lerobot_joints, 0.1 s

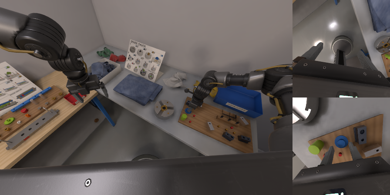R joints 84 46 -116 96 -60 -7 -93, 488 -363 66, 0 0 -100, 79 -61 0, 47. L joints 129 32 -127 128 -59 17 -168, 430 240 321, 0 0 -100, 22 -98 0, 110. Torso joints 876. Base. Camera 124 -4 713, 60 -3 -80, -6 -100 0
{"right_j1.pos": 84.2, "right_j2.pos": 45.7, "right_j3.pos": -116.1, "right_j4.pos": 96.0, "right_j5.pos": -60.2, "right_j6.pos": -7.0, "right_j7.pos": -92.9, "right_grip.pos": 43, "left_j1.pos": 129.1, "left_j2.pos": 32.0, "left_j3.pos": -127.2, "left_j4.pos": 127.8, "left_j5.pos": -59.0, "left_j6.pos": 17.4, "left_j7.pos": -167.5, "left_grip.pos": 100, "t1.pos": 876.2, "forward.pos": 0.0, "left.pos": 0.0, "turn_left.pos": 0.0}

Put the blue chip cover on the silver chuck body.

{"right_j1.pos": 83.7, "right_j2.pos": 45.5, "right_j3.pos": -116.2, "right_j4.pos": 95.4, "right_j5.pos": -59.7, "right_j6.pos": -7.2, "right_j7.pos": -93.2, "right_grip.pos": 43, "left_j1.pos": 129.1, "left_j2.pos": 32.0, "left_j3.pos": -127.2, "left_j4.pos": 127.8, "left_j5.pos": -59.0, "left_j6.pos": 17.4, "left_j7.pos": -167.6, "left_grip.pos": 100, "t1.pos": 876.2, "forward.pos": 0.1, "left.pos": 0.0, "turn_left.pos": 0.0}
